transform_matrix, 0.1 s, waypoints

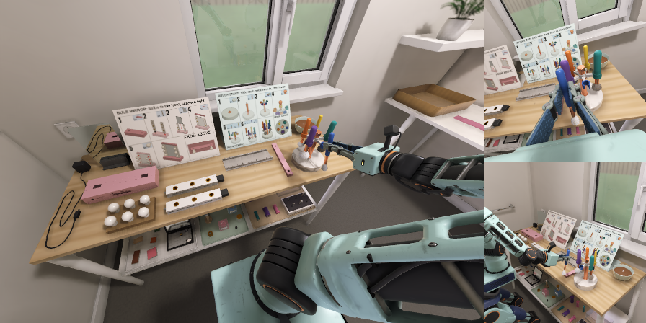R 324 -345 230, 91 6 -42, 7 -100 0, 15. Base. Head -18 47. Camera -4 110 624, 65 -21 -73, -31 -95 0
matrix: 0.415 0.065 0.908 0.324 0.026 -0.998 0.060 -0.345 0.910 -0.001 -0.416 0.230; gripper: 0.015
base: 0.000 0.000 0.000
head: -0.318 0.814

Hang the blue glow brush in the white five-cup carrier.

matrix: 0.229 0.062 0.972 0.349 0.017 -0.998 0.059 -0.394 0.973 0.003 -0.229 0.219; gripper: 0.000
base: 0.000 0.000 -0.001
head: -0.316 0.815
